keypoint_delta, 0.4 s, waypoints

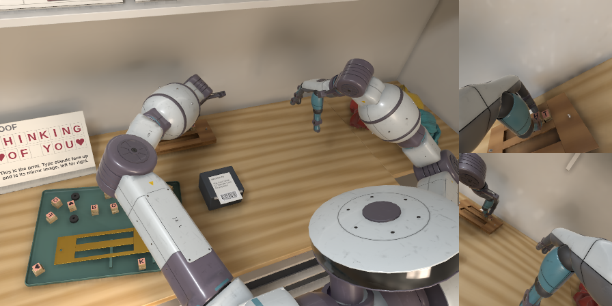R 356 772 950, 0 100 0, -39 0 92, 119, tips 21 -14 152, 30 130 154, 6 130 155. L -49 960 1057, 3 100 -7, 47 -8 -88, 4, tips 21 -41 152, 24 -74 154, 9 -55 79. Base. Camera 1018, 9 72 69, 99 -12 0

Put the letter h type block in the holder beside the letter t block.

R500500500 L499504504497500501502500494t501486496i502514496m500500500 B500500500
